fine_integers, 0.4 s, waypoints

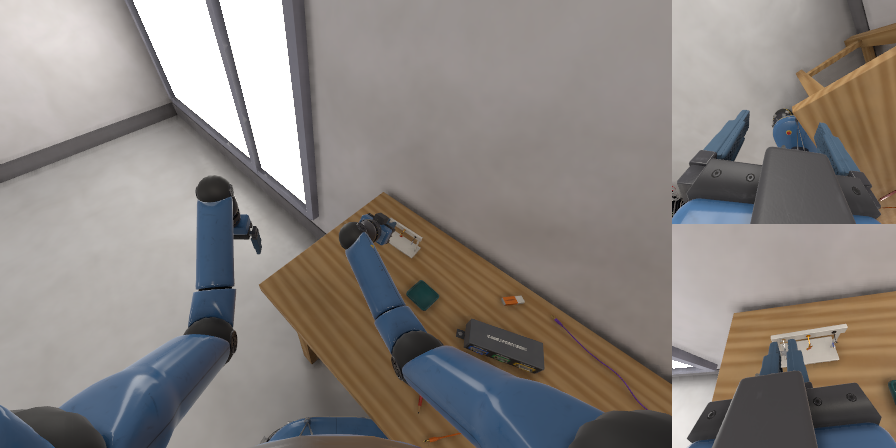R 692 -167 107, 62 -56 -55, -67 -74 0, 13. L 576 274 140, 0 0 -100, 0 -100 0, 94. Base. Camera 107 0 826, 63 0 -77, 0 -100 0
69176,-16699,10688,23333,-8936,12644,1286,57623,27434,14015,-31414,-1,-6,9400,0,0,0

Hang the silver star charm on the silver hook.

69796,-17081,10144,23336,-8930,12644,1185,57621,27435,14018,-31414,-1,-11,9400,7,11,2
